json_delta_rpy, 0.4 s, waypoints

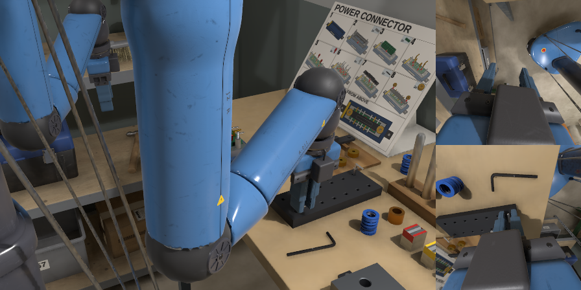R 361 -176 54, 2 6 -100, -95 32 0, 14. L 324 383 105, 9 6 -99, -56 -82 -10, 54. Base. Camera -201 -511 545, 62 60 -50, 69 -72 -2

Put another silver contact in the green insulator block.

{"right": {"position": {"x": 0.2, "y": 0.1, "z": 4.4}, "rotation": {"roll": 0.0, "pitch": -0.1, "yaw": 0.1}, "grip": 0.06}, "left": {"position": {"x": 0.0, "y": 0.1, "z": 0.0}}, "base": {"forward": -0.1, "left": 0.0, "turn_left": 0.0}}
